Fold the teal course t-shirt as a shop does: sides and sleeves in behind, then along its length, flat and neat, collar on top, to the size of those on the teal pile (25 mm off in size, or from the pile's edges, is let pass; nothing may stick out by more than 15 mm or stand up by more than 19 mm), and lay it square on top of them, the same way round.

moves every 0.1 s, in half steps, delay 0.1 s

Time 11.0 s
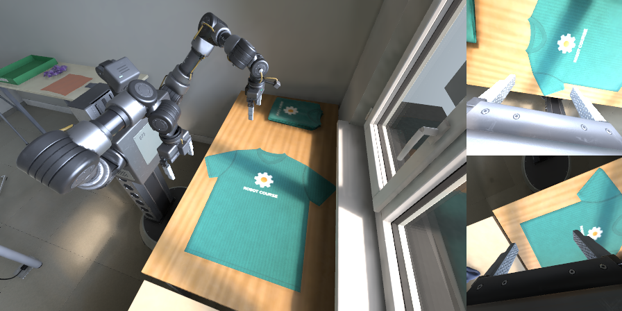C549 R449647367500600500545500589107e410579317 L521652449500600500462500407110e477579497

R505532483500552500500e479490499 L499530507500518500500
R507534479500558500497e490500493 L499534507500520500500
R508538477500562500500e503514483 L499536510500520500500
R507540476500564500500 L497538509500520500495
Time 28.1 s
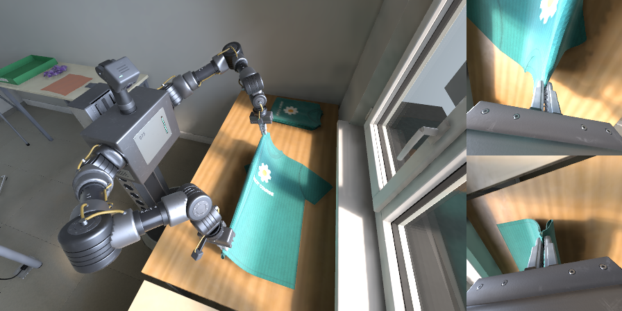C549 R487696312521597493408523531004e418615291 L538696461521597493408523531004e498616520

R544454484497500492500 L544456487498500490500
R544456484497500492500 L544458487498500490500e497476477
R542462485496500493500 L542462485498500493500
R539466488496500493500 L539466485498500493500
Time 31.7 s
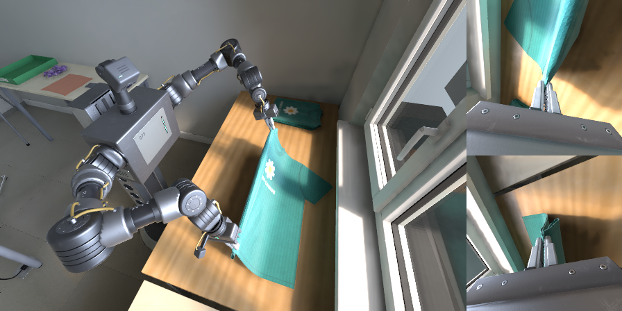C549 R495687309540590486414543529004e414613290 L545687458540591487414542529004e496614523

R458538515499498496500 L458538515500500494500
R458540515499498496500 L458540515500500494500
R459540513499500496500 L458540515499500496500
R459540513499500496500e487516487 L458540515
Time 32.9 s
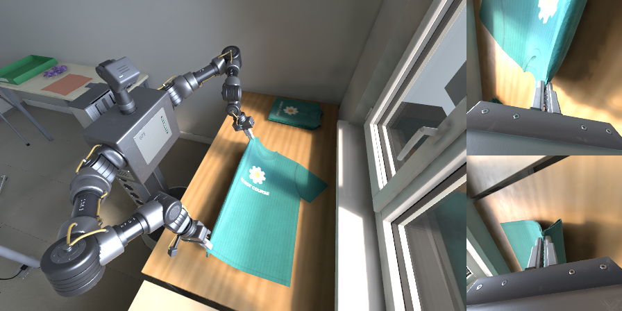C549 R469712318544588485416547528004e407626282 L519712467544588485416547528004e496626532

R458538515502502507500 L458536515502500507500e504514499
R459536513502500507500 L459536513503500508500
R462534513503500508500 L462534513503500508500
R463532512503500511500 L465532513504500510500
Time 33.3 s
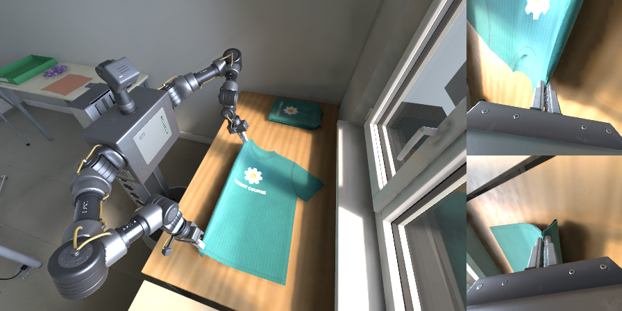C549 R460719321540590486414543529004e408629281 L511719470540591486414542529004e497629532

R468528510503500511500 L469526512504500510500
R472524509503500508500 L473524510504500510500
R479518507503500508500e503502500 L478518509503500508500
R485512504 L485512504
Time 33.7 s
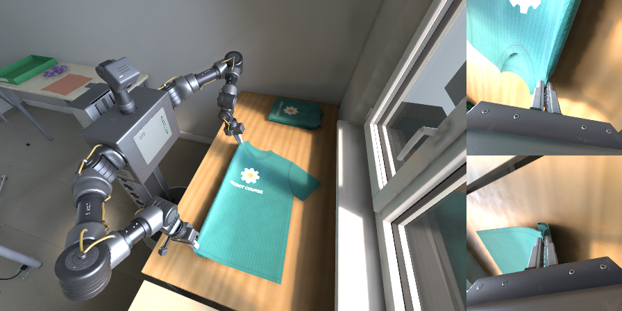C549 R453726323534593489412536530004e409633281 L504725472534593489411536530004e498633531

R492506503501500504500 L490508504501500504500
R494504503
hold
hold
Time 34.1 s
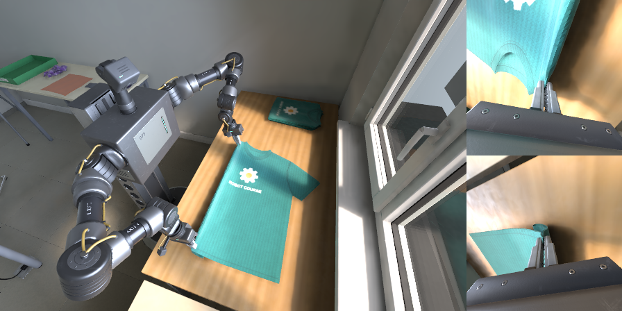C549 R451727324531595490410533530004e410633281 L502727473531595490410533530004e498634531

hold
hold
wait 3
R497502500500500503500 L496504501
R493506502501500504500 L492508503500500503500
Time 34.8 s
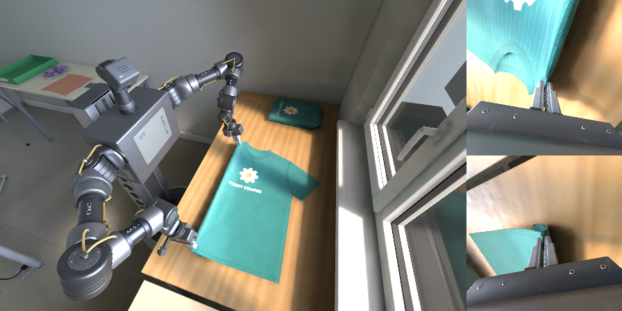C549 R451728324531595490410533530004e410633281 L502727473531595490410533530004e498634531

R489512503502500507500 L487512504502500507500
R485516504503500508500 L486516506503500508500
R483520506503500508500 L483518506503500508500
R480520506503500508500 L482520505504500510500
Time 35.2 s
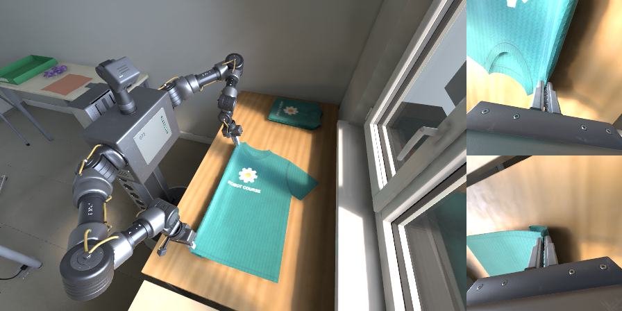C549 R449730324526596491409528531004e410634281 L500730474527596491409528531004e498635531

R480518506503500508500 L480518506504500510500
R480518506503500511500 L480518506504500510500
R480518506503500511500 L482518507502500510500
R482518507504500510500 L482518507502500510500
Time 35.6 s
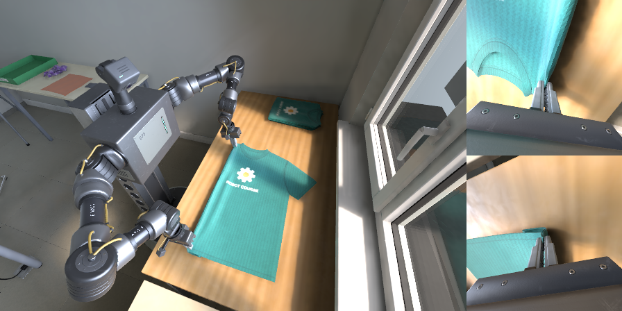C549 R445734326520598493407521531004e411636281 L496734475520598494407521531004e499637530

R482516507504500510500 L482518507504498510500
R482516505503500508500 L480514506504500510500
R484512502502500507500e500516497 L485512504503500508500
R489508503502500507500e497520497 L490508504502500507500
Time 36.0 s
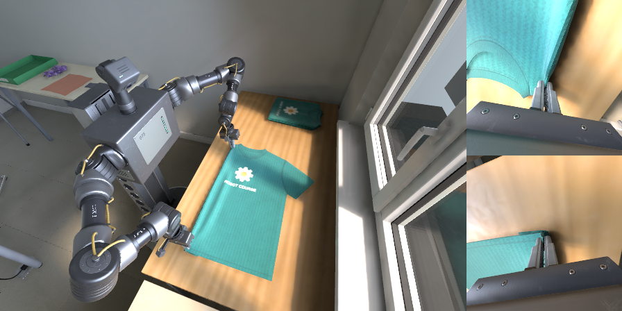C549 R441738327514599496406514531004e412639281 L492738476514599496406514532004e500640530

R494504503 L494504503e501494496
Le501494493
L500498500
hold
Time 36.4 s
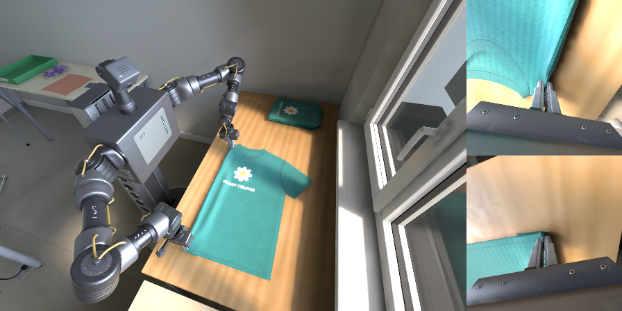C549 R440738327511599496406512531004e411641280 L491738476511599496406512532004e500639529

hold
R496500501500500500511 L496500501500500500512
R489500503500500500527 L490500504500500500527
R486498503 L487500504
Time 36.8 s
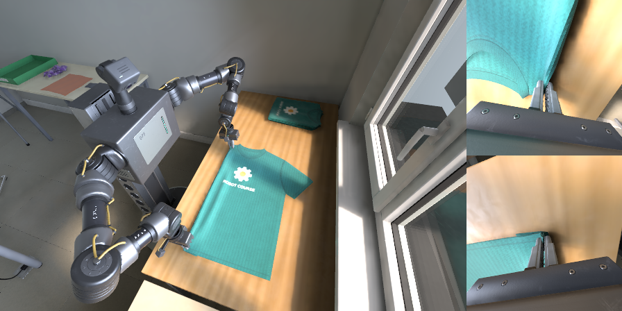C549 R440739327511599496406512531007e411641280 L491738477511599496406512532012e500639529

R486498506500500500532 L485498504500500500526
R486498506 L485498504
R486498506500500500510 L487498504501500501508
R489496503501500504500 L490496504503500506500
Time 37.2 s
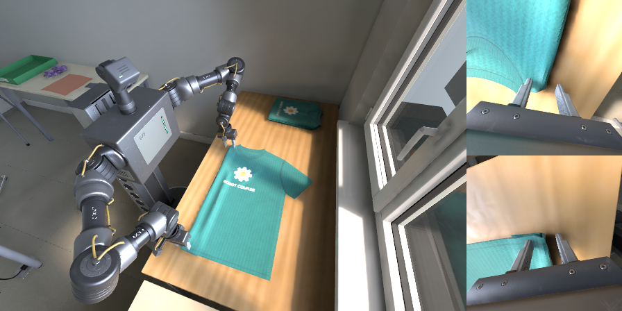C549 R437738328511599496406512531052e411641280 L488738478511599496406512532052e500640530

R493496502503500508500 L492496503503500508500
R496498501503500508500 L496498501502500507500
hold
hold
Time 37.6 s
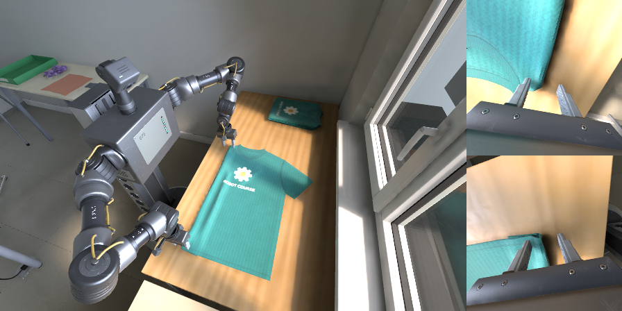C549 R435738329507600498405507532053e411641280 L486738478507600497405507532053e500639530

hold
R501490499 L500490500
R504480499 L501480499
R507464498 L507464498
R513454496 L513456496
